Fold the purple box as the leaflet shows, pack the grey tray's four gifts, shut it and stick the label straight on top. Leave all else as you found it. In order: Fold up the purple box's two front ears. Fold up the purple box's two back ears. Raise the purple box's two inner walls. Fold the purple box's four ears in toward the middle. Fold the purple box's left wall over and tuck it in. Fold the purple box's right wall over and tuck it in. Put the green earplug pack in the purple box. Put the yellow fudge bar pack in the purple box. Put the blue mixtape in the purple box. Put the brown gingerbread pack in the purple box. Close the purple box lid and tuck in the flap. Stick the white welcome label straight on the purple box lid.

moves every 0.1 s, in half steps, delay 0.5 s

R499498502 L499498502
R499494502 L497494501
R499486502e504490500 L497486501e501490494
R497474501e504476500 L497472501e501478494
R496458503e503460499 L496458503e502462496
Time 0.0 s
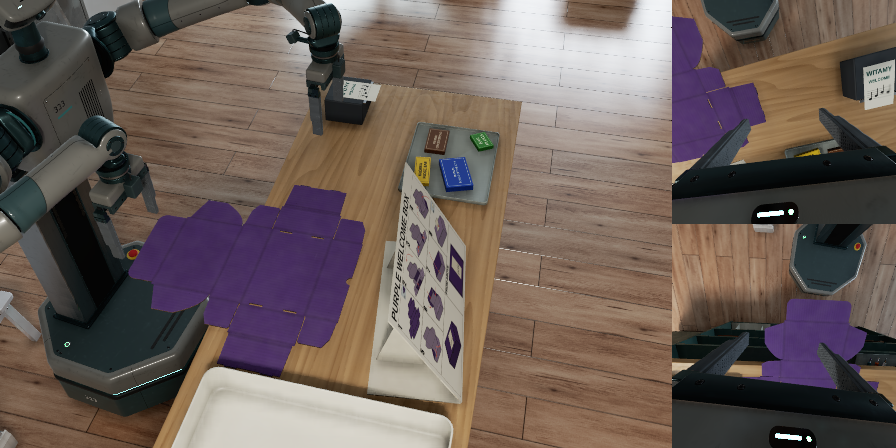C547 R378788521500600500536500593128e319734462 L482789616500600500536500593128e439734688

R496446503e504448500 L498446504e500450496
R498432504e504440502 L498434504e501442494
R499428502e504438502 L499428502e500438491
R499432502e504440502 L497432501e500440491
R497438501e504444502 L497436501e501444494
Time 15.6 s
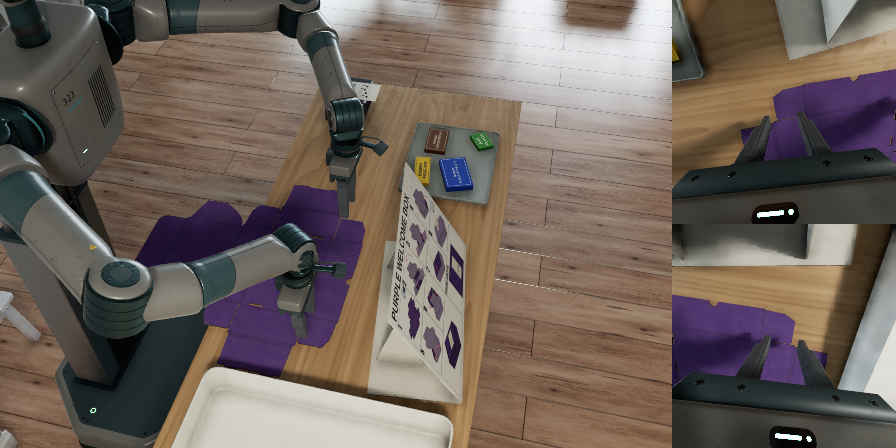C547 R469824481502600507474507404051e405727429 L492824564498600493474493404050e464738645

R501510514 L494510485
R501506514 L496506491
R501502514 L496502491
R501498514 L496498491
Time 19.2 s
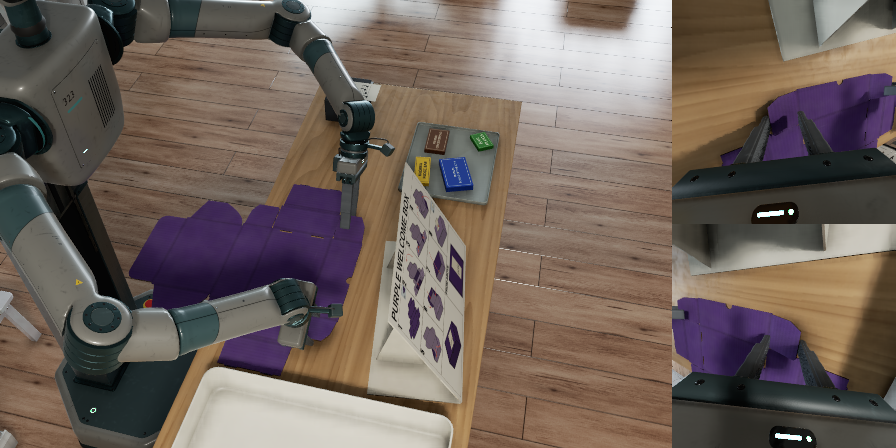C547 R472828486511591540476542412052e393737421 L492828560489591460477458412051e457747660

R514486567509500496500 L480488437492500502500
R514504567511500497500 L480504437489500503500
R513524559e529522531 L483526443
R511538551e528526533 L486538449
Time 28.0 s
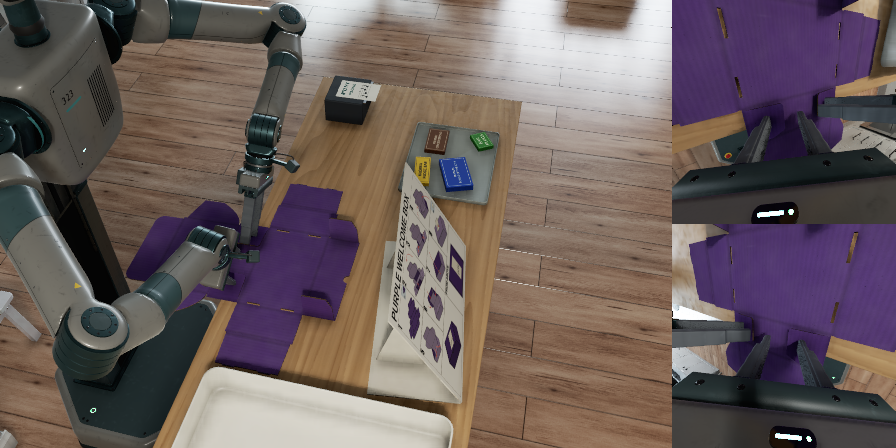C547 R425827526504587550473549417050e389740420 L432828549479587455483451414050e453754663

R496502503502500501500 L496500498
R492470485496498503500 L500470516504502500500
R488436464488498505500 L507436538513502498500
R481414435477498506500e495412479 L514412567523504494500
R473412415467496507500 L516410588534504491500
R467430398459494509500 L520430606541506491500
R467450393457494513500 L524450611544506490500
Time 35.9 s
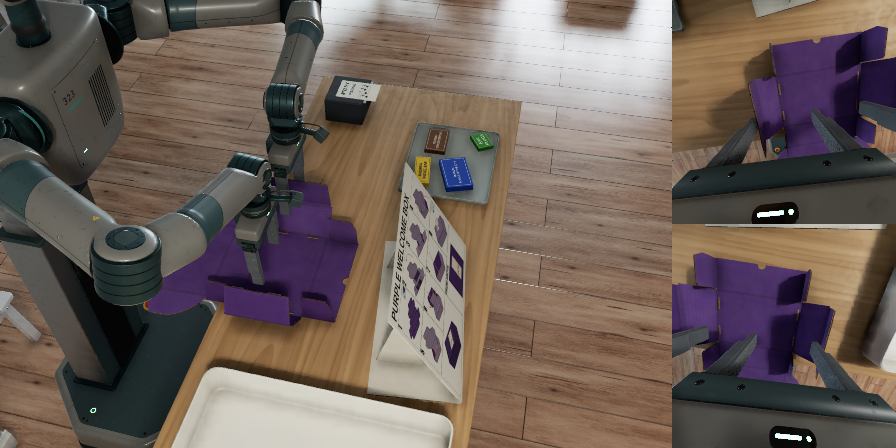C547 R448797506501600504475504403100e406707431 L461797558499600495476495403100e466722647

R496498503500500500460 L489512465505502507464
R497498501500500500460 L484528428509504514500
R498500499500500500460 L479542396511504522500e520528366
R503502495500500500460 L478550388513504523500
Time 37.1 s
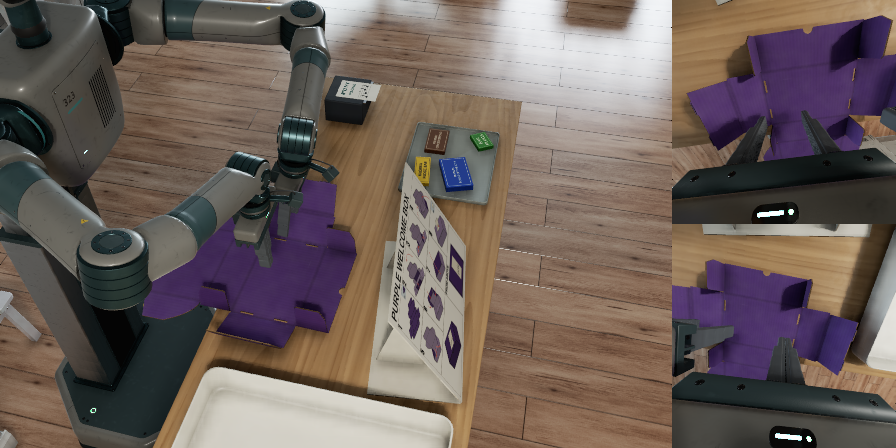C547 R451795501502600503475504403000e405707430 L457808537482598505473500404064e468732617

R571522477496502491500 L499546502
R572526484496502491500 L498524504
R575530493497500489500 L501520514
R576536498497500489500 L505520525
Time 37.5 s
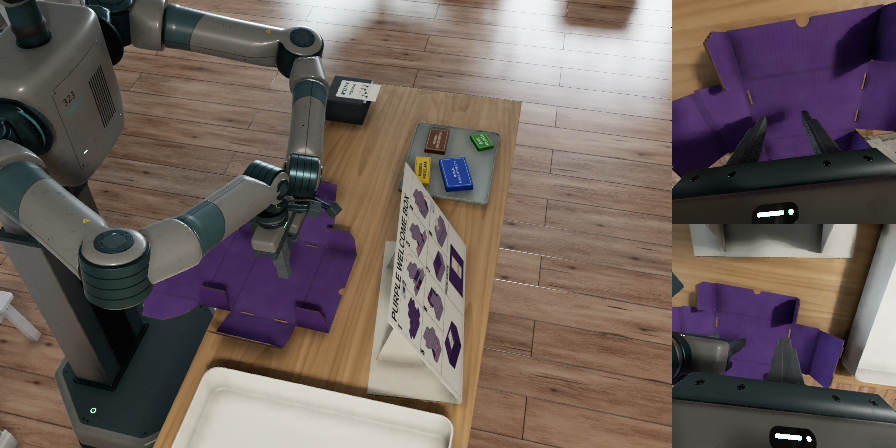C547 R462797494505600500473501404000e406707431 L457827535480598506472500404064e465742613

R577538501497500489500 L508520536
R571534507496500491500 L511520547
R551522507 L511520551
R528510506 L511522551
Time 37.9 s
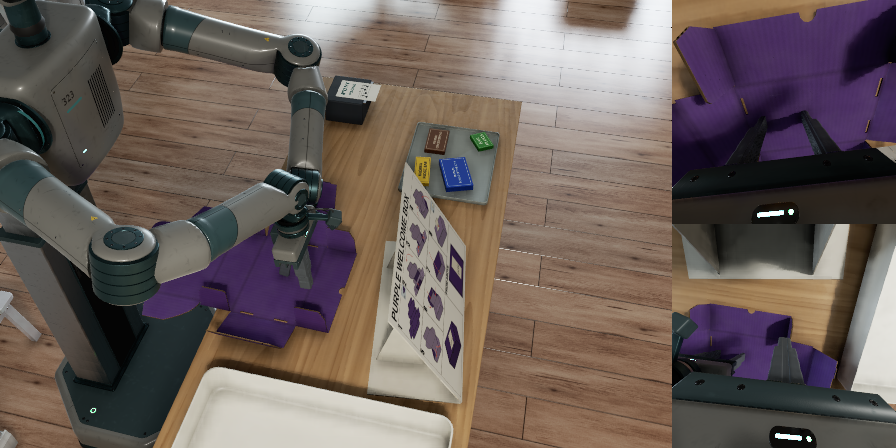C547 R473800490509600498472500404000e410711435 L457832534481598506472500404064e465744613

L505528541
R503500504499500497500 L502536530
hold
hold
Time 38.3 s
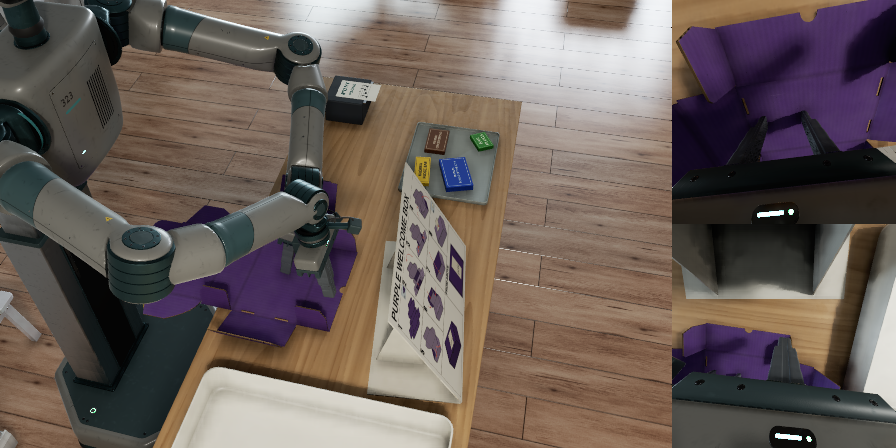C547 R485807489513599496472500404000e415715440 L458832537481598506472500404063e465744617

hold
R503500504
hold
hold
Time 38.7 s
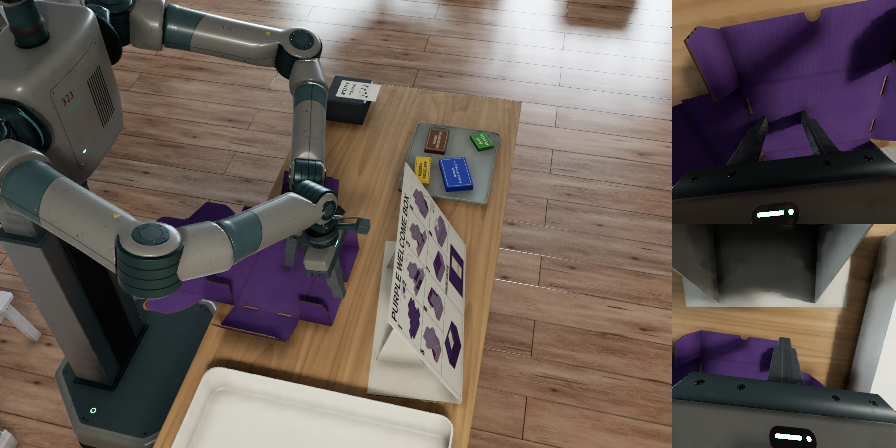C547 R487807490515599496472500404000e415716441 L459832541481598505472500404062e465744619

hold
hold
R504500505
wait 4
R501528498 L499530511
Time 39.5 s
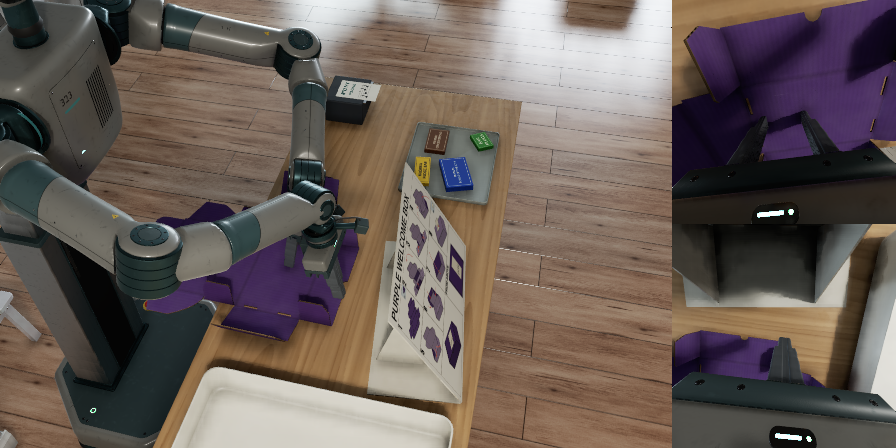C547 R487807490515599496472500404000e415716441 L459832541482598505472500404062e465744620

R499558490 L496526503
R497582485e501544503 L497526501
R494584481 L497526501501498503500
R485564490
R473536499
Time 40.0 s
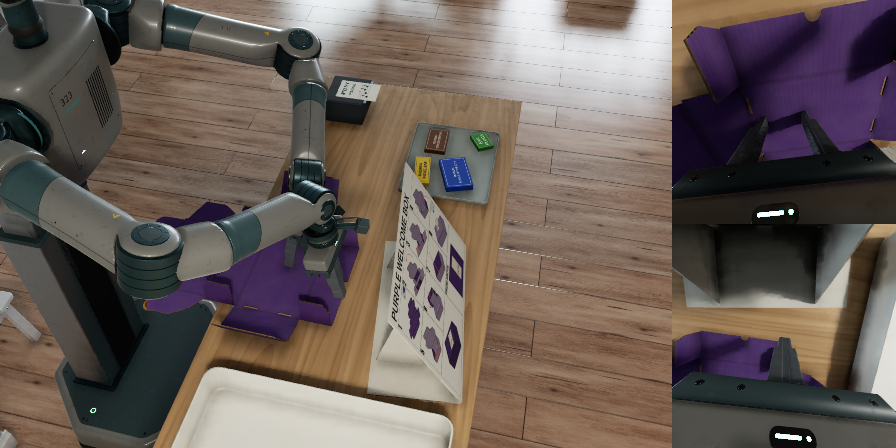C547 R488808490515599496472500404000e416716441 L459832541481598505472500404062e465744619

R468504505
R467480510502500501500
R465466511501500503500
R459464512
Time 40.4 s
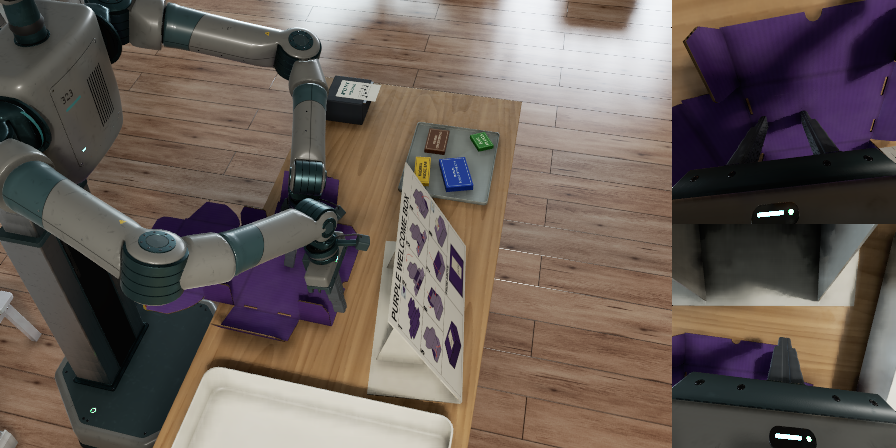C547 R487821488515599496472500404000e415723441 L459832541481598506472500404062e465744618

R449464514502500505500
R441468516
R433476518
R430486519501500507500e488484484
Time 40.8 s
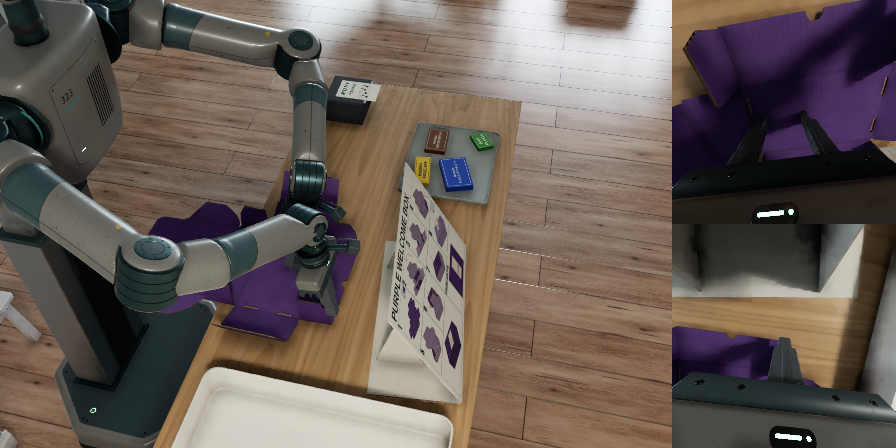C547 R482820489516599496472500404000e413722438 L459832541480598506472500404062e465744618

R428496520e489490487
R429506518502500508500e491496488
R431514518
R438522514501500507500
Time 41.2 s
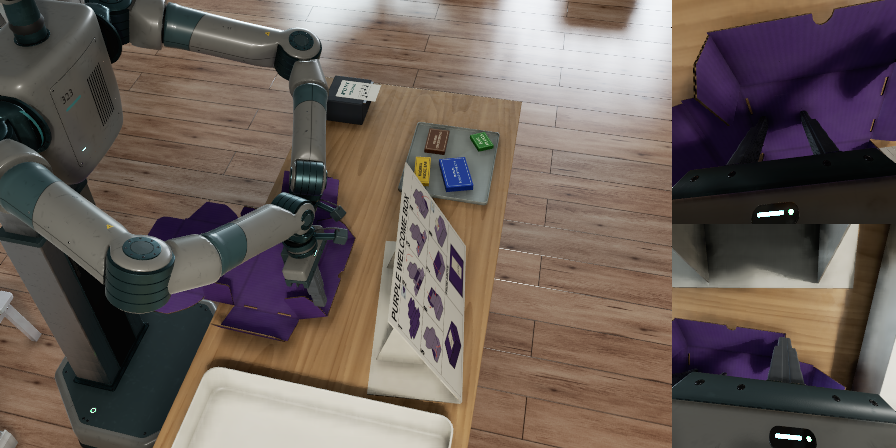C547 R475813491515599496472500404000e410718435 L459832541480598506472500404062e465744618

R450524512
R466522509
R479518505501500503500
R485508503503500504500
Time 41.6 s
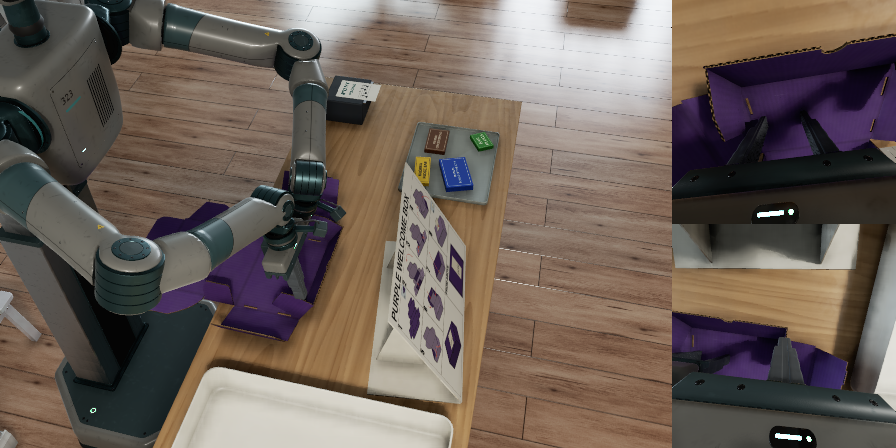C547 R464812494513599497472500404000e408716432 L459832541481598506472500404062e465744618

R468476508502500508500
R440446515504500514500
R404440526506500519500
R378456532507500524500e483474484
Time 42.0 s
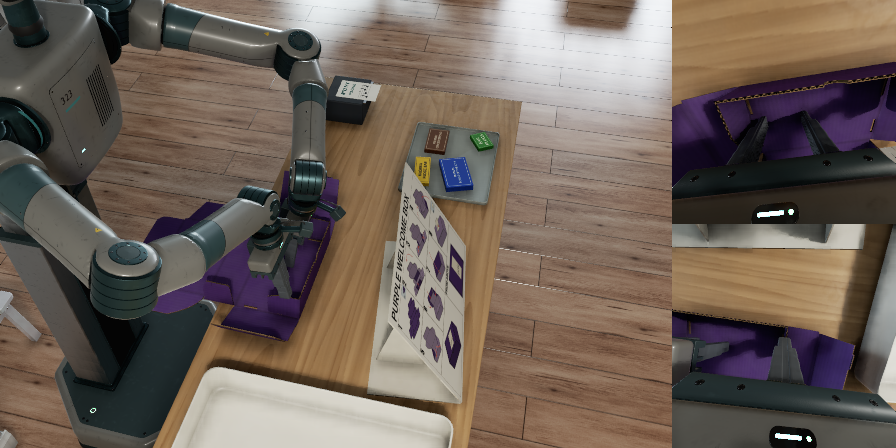C547 R457814496511599497472500404000e407717432 L459832541481598506472500404062e465744618

R363478535508500527500e486490488
R357494537507500529500e490502490
R352504538508500532500e491514491
R354508539508500532500e496518495
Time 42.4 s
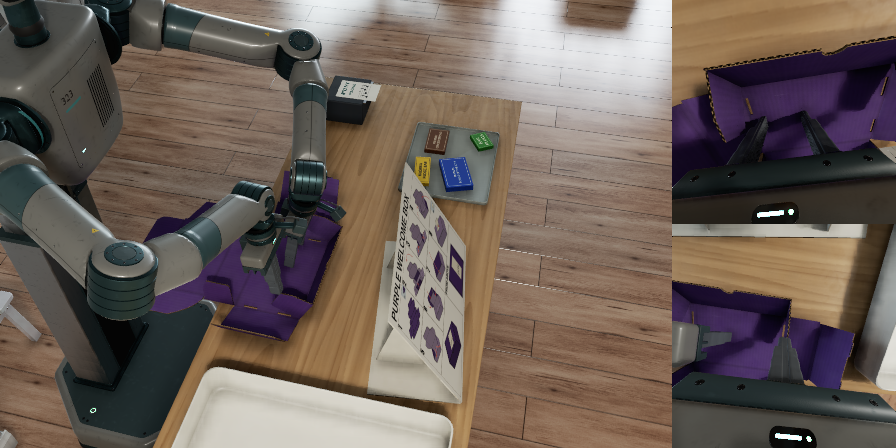C547 R449809498505600499472500404000e405714430 L459832541480598506472500404062e465744618

R357520538509500530500
R369538536508500527500
R411570527506500522500
R455596516
